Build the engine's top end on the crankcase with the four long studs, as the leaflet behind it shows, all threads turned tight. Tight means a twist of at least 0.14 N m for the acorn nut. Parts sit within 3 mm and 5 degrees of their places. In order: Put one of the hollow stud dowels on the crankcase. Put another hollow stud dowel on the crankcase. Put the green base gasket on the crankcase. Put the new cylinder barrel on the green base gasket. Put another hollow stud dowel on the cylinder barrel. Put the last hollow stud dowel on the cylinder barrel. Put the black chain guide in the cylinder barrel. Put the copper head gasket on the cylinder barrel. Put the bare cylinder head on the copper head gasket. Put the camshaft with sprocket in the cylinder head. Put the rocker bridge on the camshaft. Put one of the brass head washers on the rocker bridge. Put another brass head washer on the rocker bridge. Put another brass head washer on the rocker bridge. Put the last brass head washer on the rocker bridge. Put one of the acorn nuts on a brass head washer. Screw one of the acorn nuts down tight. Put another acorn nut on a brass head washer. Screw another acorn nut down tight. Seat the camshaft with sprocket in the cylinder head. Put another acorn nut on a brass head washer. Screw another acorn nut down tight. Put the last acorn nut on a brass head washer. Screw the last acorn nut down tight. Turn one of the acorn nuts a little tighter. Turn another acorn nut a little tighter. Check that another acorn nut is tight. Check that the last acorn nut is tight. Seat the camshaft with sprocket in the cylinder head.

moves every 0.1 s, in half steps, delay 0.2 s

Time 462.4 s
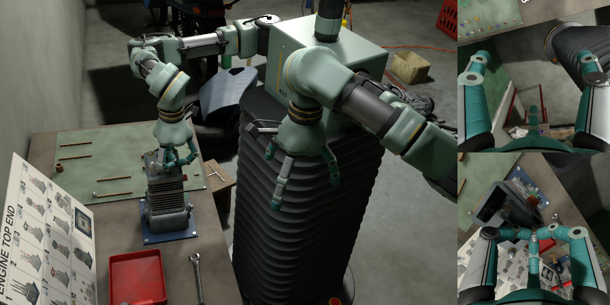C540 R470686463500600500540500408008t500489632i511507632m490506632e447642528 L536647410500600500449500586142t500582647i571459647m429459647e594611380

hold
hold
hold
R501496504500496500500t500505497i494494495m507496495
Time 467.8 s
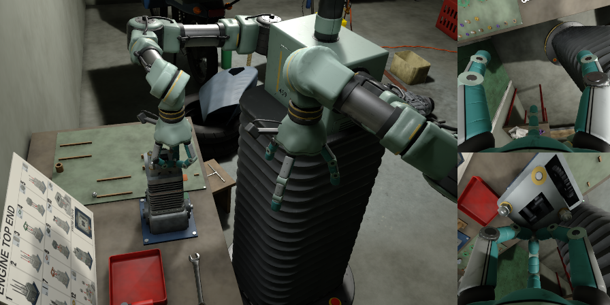C540 R471686463500600500586500551008t500488632i510507632m490506632e447629529 L536647410500600500449500586142t500582647i571459647m429459647e594611380

R501496506500554500500
R501496506500540500500
R501496506500528500500
R501498504500496500500
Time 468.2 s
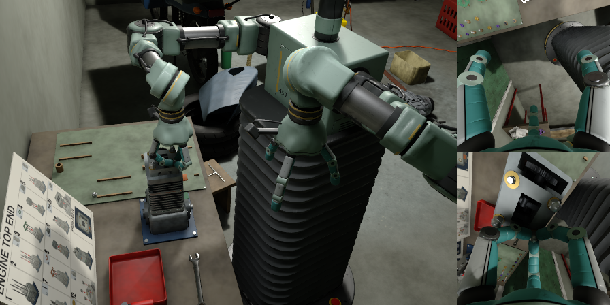C540 R471686463500600500599500516008t500488632i510507632m490506632e447632529 L536647410500600500449500586142t500582647i571459647m429459647e594611380

hold
hold
hold
hold
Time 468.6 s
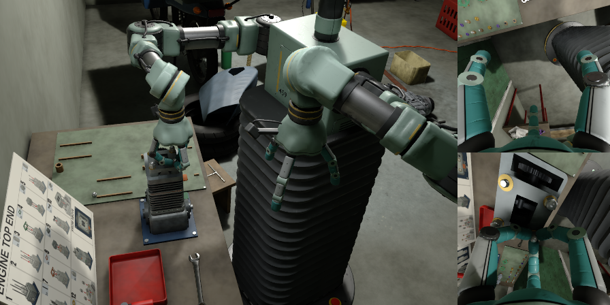C540 R471686463500600500599500511008t500488632i510507632m490506632e447632529 L536647410500600500448500586142t500582647i571459647m429459647e594611380

R501496504t500521483i475483472m526486470
Rt500509494i489492491m512493490
R501494504t500499500i500500501m500500501
R501490504t500498500i501501500m499501500
R502478502t500497500i503502500m497502500
R495464505498500500500t500496499i504502499m497502499
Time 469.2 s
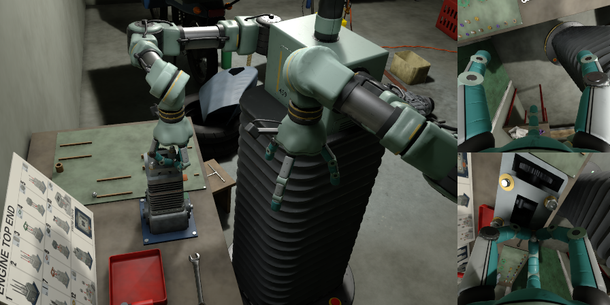C540 R471686463500600501599500511009t500487633i510507633m489506633e447632529 L536647410500600500449500586142t500582647i571459647m429459647e594611380

R464454516498502500500t500493500i507503500m494504499
R427456531500504500500m495503500
R389474546500508500500t500497500i504501500
R370496555500510500500
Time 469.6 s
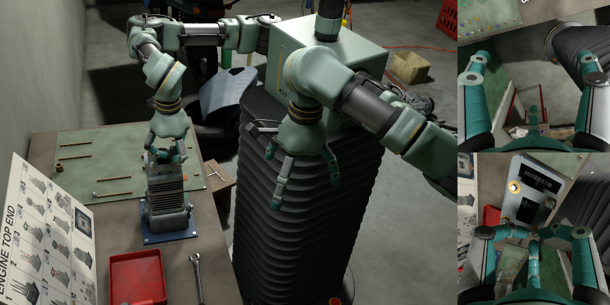C540 R467680464500600500599500511021t500481632i515510633m484509632e447628531 L536647410500600500449500586142t500582647i571459647m429459647e594611380

R361520559500512502500
R363536557500514502500
R369552557500514502500
R376566554500514500500
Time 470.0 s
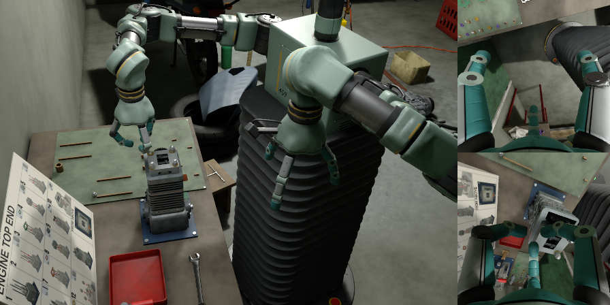C540 R443680473500600500600500504025t500480632i517510632m482510633e444626543 L535647410500600500449500586142t500582647i571459647m429459647e594611380

R385582549500514502500
R394596545500516502500
R409612540500514502500
R422622534500514502500
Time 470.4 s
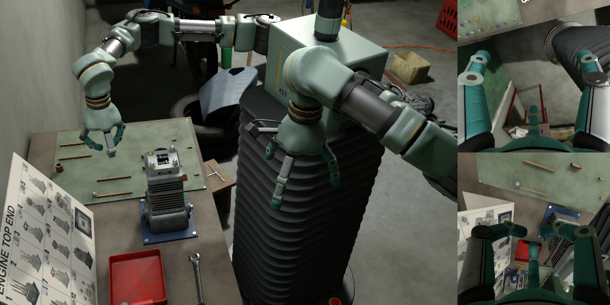C540 R421693482501600500600499495025t500480632i518510632m482510633e442632550 L536647410500600500448500586142t500582647i571459647m429459647e595611380

R442632528500512502500
R458632518500512502500
R475620512500508502500
R488598508500506502500
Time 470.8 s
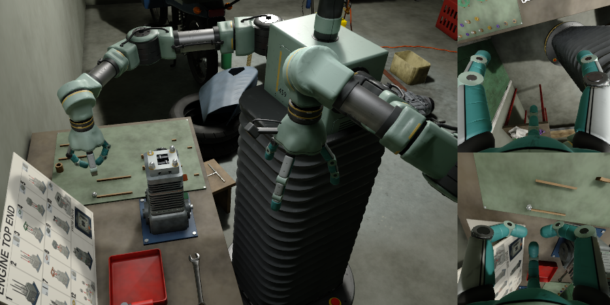C540 R407716488501600500599499487025t500480632i518510632m482510633e442645549 L536647410500600500449500586142t500582647i571459647m429459647e595611380

R497568506
R502544502
R502522502
R502510502
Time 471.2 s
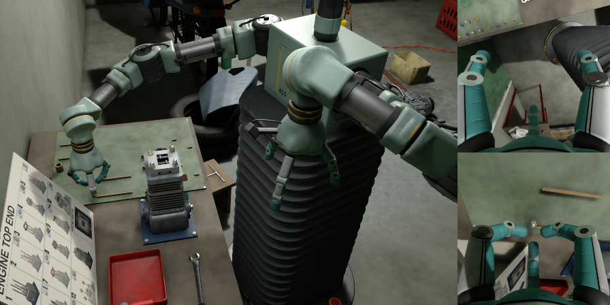C540 R404733489500600500599500483025t500480632i518510632m482510633e444657545 L536647410500600500449500586142t500582647i571459647m429459647e595611380

hold
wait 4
R504496501
hold
hold
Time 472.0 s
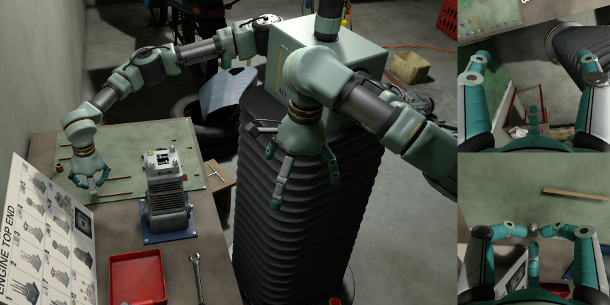C540 R404736489500600500599500483025t500480632i518510632m482510633e445659545 L536647410500600500449500586142t500582647i571459647m429459647e595611380

hold
R502508500500502500500
R502518500
R502530500
R502532502
R502528502
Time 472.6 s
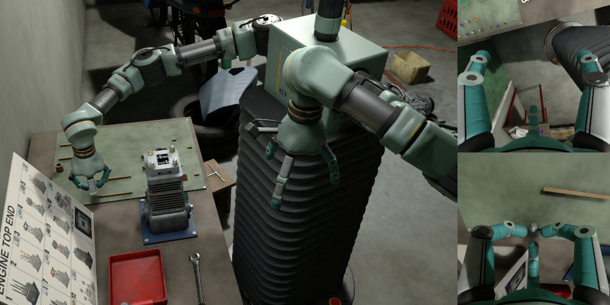C540 R404737489500600500598500482025t500480632i518510632m482510633e445660544 L536647410500600500449500586142t500582647i571459647m429459647e595611380

R502518502
hold
hold
hold
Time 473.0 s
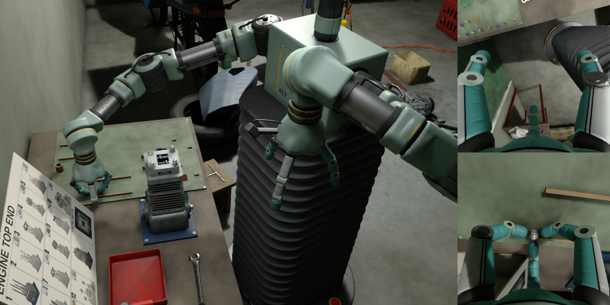C540 R404743489500600500598500482025t500480632i518510632m482510633e447663542 L536647410500600500449500586142t500582647i571459647m429459647e595611380

Rt500504500i497498500m504498500
Rt500505500i496497500
Rm504498500
Rt500504500i496498500m505497500
Rt500503500i496498500
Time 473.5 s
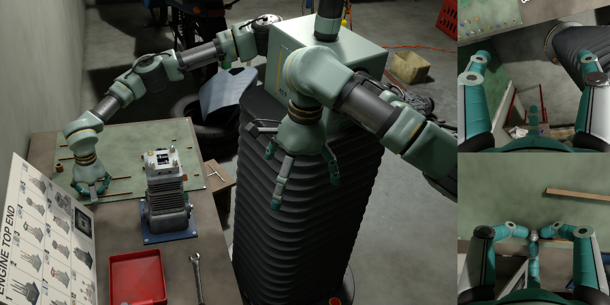C540 R404743489500600500598500482020t500483632i516509633m484509633e447664542 L536647410500600500449500586142t500582647i571459647m429459647e595611380

Rt500503500i496498500m505497500
Rt500504500i496497500m502499500
R504498503t500501499i498499498m503499498
R503500505t500503497i494496495m507496495
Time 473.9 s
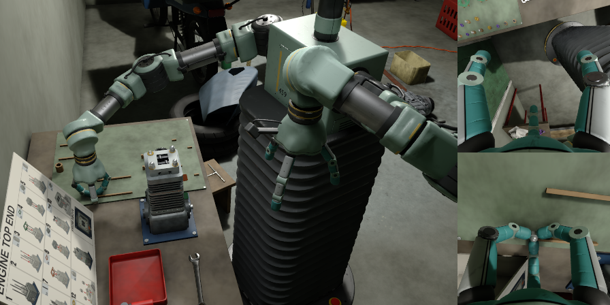C540 R404743489500600500598500482011t500486632i512507633m488506633e447664542 L536647410500600500449500586142t500582647i571459647m429459647e595611380

Rt500506495i490494491m511494491
Rt500507495
Ri491495493
R502500502t500506496i491495494
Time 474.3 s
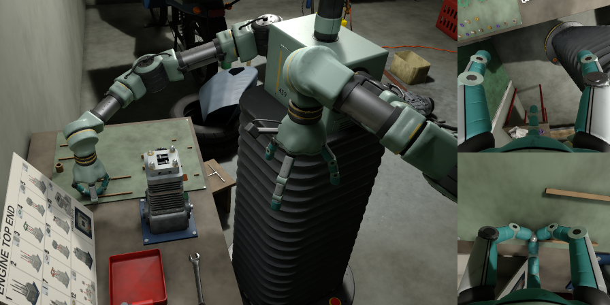C540 R404743489500600500598500482008t500487631i510506632m490505632e447664542 L536647410500600500448500586142t500582647i571459647m429459647e595611380

hold
R504500503
R504500503
hold
hold
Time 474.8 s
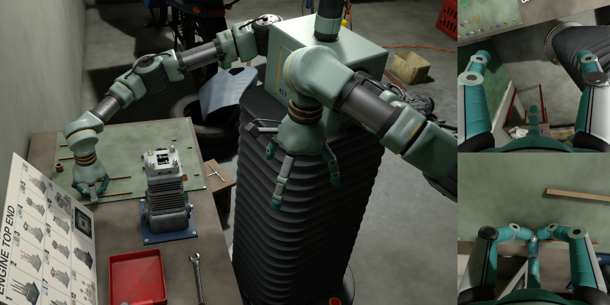C540 R404743489500600500598500482008t500487631i511506632m490505632e447664541 L536647410500600500449500586142t500582647i571459647m429459647e595611380

R502484502
R504468503500498500500
R508432501500482500500
R516404499500460500500
R530380493498424500500
